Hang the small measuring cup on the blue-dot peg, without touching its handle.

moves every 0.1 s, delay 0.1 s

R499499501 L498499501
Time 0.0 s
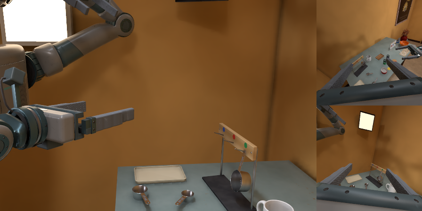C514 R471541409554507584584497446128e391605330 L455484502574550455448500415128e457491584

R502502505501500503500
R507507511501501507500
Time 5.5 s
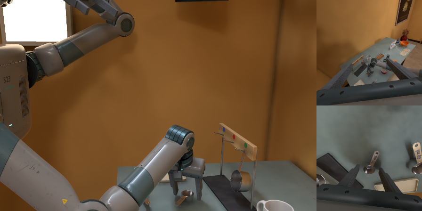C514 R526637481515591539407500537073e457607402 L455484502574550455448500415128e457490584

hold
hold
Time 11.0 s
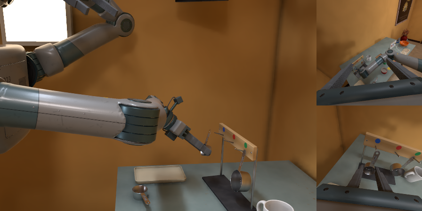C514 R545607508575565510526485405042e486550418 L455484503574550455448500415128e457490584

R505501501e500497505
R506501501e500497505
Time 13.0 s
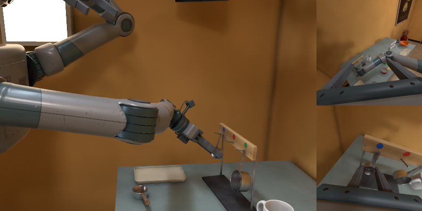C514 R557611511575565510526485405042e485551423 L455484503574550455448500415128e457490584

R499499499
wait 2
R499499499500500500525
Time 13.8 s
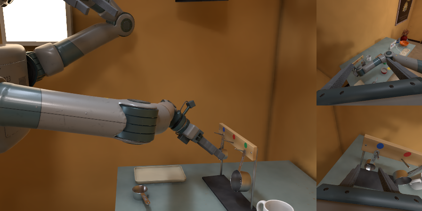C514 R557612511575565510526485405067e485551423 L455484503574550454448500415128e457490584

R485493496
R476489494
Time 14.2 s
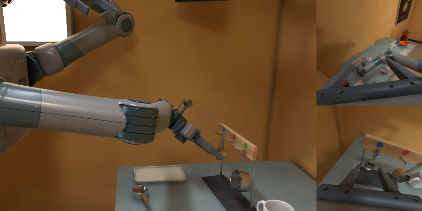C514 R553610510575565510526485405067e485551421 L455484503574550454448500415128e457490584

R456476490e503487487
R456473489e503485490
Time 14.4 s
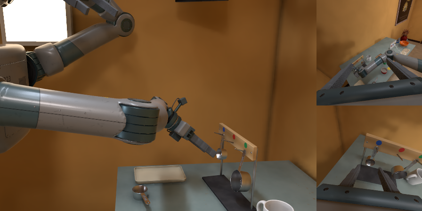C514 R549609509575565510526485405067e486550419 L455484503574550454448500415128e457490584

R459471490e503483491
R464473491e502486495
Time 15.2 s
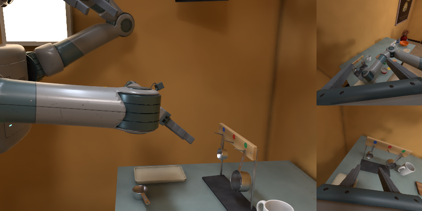C514 R528594505575565510526485405067e487541414 L455484503574550454448500415128e457490584

hold
hold
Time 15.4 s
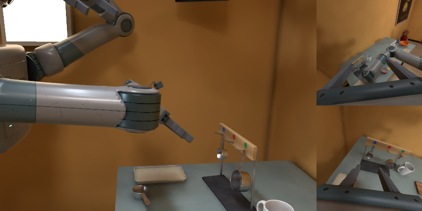C514 R527593505575565510526485405067e487541415 L455484503574550454448500415128e457490584

hold
hold
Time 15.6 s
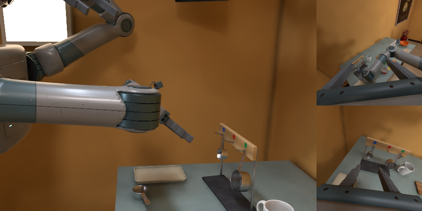C514 R527593505575565510526485405067e487541415 L455484503574550455448500415128e457490584

hold
hold
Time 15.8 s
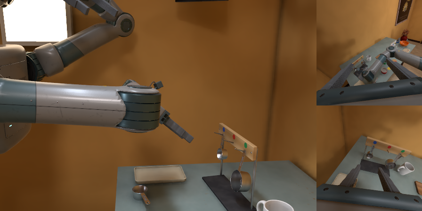C514 R527593505575565510526485405067e487541415 L455484503574550455448500415128e457490584

hold
hold
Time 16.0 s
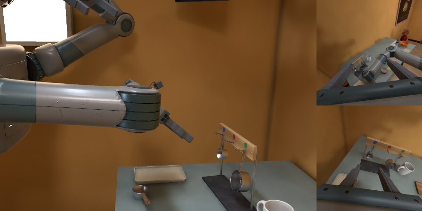C514 R527593505575565510526485405067e487541415 L455484503574550454448500415128e457490584

done
